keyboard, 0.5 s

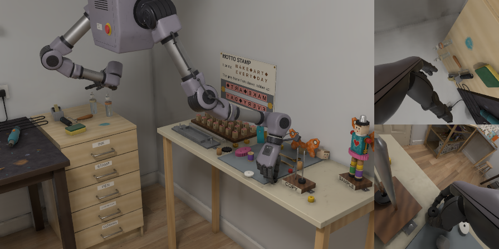R 316 824 1489, 15 98 16, -63 22 -75, 13, tips 15 26 125, 22 66 125, 5 43 74, -11 40 66, -27 37 59. L -512 631 2156, -90 42 11, -23 -24 -94, 96, tips 15 12 123, 26 -105 124, 5 -106 125, -16 -106 122, -40 -102 103. Base. Camera 1643, -1 37 93, 100 3 0

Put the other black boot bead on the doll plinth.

R> d21 r76 s4 k8 q5 l5 x13 thumb 0 8 -2 index -1 -8 -3 middle 0 0 -4 ring 0 0 -5 little 0 0 -5
